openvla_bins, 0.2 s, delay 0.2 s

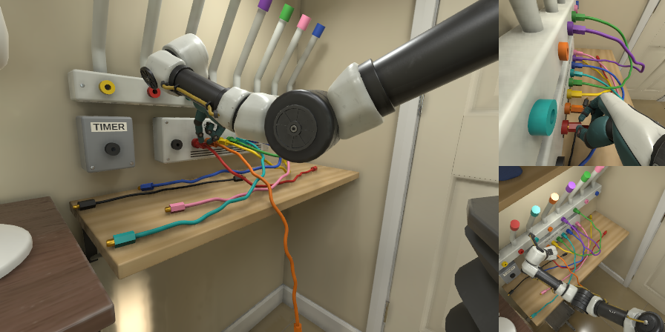R -126 -73 653, -42 76 50, 85 14 50, 0, tips 14 42 122, 17 66 124, 7 44 66, -10 41 59, -21 41 54. Base. Camera 979, 3 -98 -20

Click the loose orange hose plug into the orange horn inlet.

151 138 106 132 110 126 29 128 123 129 128 127 128 128 128 132 128 127 131 128 128 131 128 128 128
